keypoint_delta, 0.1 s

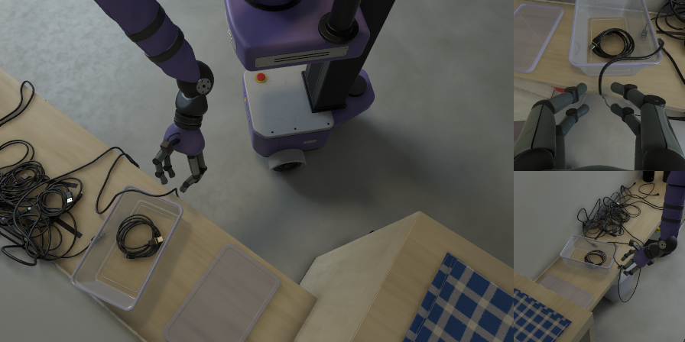R -186 726 244, -26 74 -62, -92 0 38, 34, tips 18 -25 147, 18 25 147, -18 25 146, -18 -25 146. Camera 787, 1 94 35, 100 -1 0

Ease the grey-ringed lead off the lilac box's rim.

R497512495504500497495500501t500500499i500500500m500500500r500499500
